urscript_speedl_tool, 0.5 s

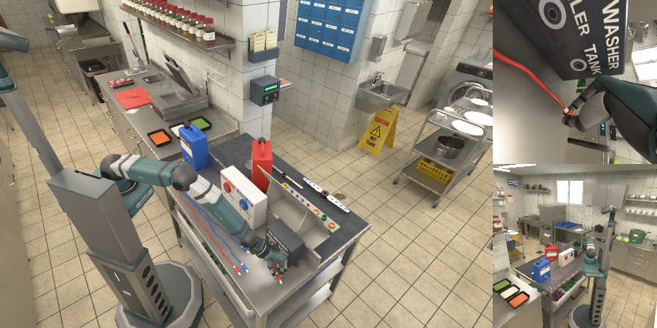R 150 1103 576, 15 85 -50, 97 -3 24, 6, tips 16 29 125, 17 54 126, 7 45 62. Base. Camera 1138, 0 64 77, 100 -1 0

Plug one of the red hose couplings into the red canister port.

speedl(in_tool([-0.076, -0.004, -0.124, -0.06, -0.12, -0.05]), a=5)
rq_move(255)
set_thumb([0.000, 0.000, 0.000])
set_index([0.000, 0.000, 0.000])
set_middle([0.000, 0.000, 0.000])
set_base([0.000, 0.000, 0.000])
